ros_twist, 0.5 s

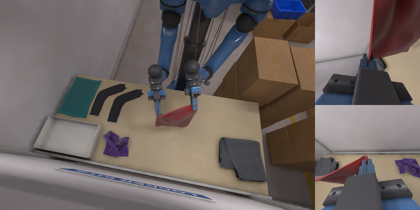R 608 -245 422, 83 15 -53, 15 -99 -5, 4. L 562 -46 422, 80 18 -58, -56 -13 -82, 7. Base. Camera 909 -224 1186, -41 -3 -91, -9 100 0

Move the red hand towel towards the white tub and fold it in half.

right_twist: {linear: {x: 0.000, y: 0.001, z: 0.000}, angular: {x: 0.00, y: 0.00, z: 0.00}}
right_gripper: {position: 0.000}
left_twist: {linear: {x: 0.000, y: 0.000, z: 0.000}, angular: {x: 0.00, y: 0.00, z: 0.00}}
left_gripper: {position: 0.005}
cmd_vel: {linear: {x: -0.013, y: -0.068}, angular: {z: 0.039}}
